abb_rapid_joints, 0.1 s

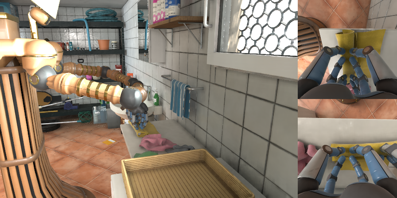R joints 32 79 -96 108 77 -87 34, 618 -47 55, 1 1 -100, 74 68 1, 25, tips 0 -22 179, 22 0 179, 0 22 179, -23 0 179. L joints 36 81 -98 109 78 -85 -64, 620 87 55, 1 0 -100, 74 67 1, 25, tips 0 23 179, 22 0 179, 0 -22 179, -22 0 179. Torso joints 281. Base. Camera 264 -1393 611, 29 92 -25, 95 -31 -1
T_ROB_R: MoveAbsJ [32.2,78.7,-96.2,107.6,76.7,-87.1,33.7], vmax, fine, tool0;
T_ROB_R: g_MoveTo 24.9;
T_ROB_R: Set_thumb [0.0,-22.5,179.3];
T_ROB_R: Set_index [22.2,-0.1,179.0];
T_ROB_R: Set_middle [0.2,22.1,178.5];
T_ROB_R: Set_ring [-22.6,0.4,179.2];
T_ROB_L: MoveAbsJ [36.4,81.0,-98.2,109.2,78.0,-85.3,-63.8], vmax, fine, tool0;
T_ROB_L: g_MoveTo 25.5;
T_ROB_L: Set_thumb [0.0,22.8,179.1];
T_ROB_L: Set_index [22.2,0.0,179.0];
T_ROB_L: Set_middle [0.2,-22.3,178.6];
T_ROB_L: Set_ring [-22.4,0.2,179.1];
Set_torso [280.6];
Set_base [0.0,0.0,0.0];

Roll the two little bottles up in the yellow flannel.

T_ROB_R: MoveAbsJ [32.4,79.4,-96.9,109.1,74.0,-86.1,35.3], vmax, fine, tool0;
T_ROB_R: g_MoveTo 25.5;
T_ROB_R: Set_thumb [0.0,-22.0,178.5];
T_ROB_R: Set_index [22.2,0.6,178.5];
T_ROB_R: Set_middle [-0.3,22.8,178.8];
T_ROB_R: Set_ring [-22.5,0.5,179.2];
T_ROB_L: MoveAbsJ [36.6,81.3,-98.6,110.6,74.9,-84.4,-62.4], vmax, fine, tool0;
T_ROB_L: Set_thumb [0.0,22.0,179.2];
T_ROB_L: Set_index [21.8,0.0,178.9];
T_ROB_L: Set_middle [0.8,-22.7,179.2];
T_ROB_L: Set_ring [-22.8,0.2,179.3];
